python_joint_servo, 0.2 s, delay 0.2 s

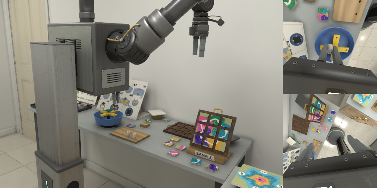R joints 154 43 -128 122 -77 42 -156, 402 -330 1337, 0 0 -100, -72 -70 0, 110. L joints 92 41 -120 110 -63 -8 -115, 460 304 966, 0 0 -100, -100 2 0, 18. Torso joints 882. Base. Camera -545 -888 1415, 70 67 -24, 69 -72 2
right.servo_j([2.680, 0.753, -2.229, 2.127, -1.345, 0.733, -2.722])
right.gripper.move(0.110)
left.servo_j([1.600, 0.722, -2.086, 1.912, -1.092, -0.134, -2.009])
left.gripper.move(0.018)
torso.move(0.882)
base.move(0.000, 0.000, 0.000)

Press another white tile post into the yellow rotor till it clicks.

right.servo_j([2.686, 0.750, -2.230, 2.121, -1.351, 0.740, -2.730])
left.servo_j([1.619, 0.781, -2.107, 1.790, -1.073, -0.071, -2.177])
left.gripper.move(0.000)
torso.move(0.879)
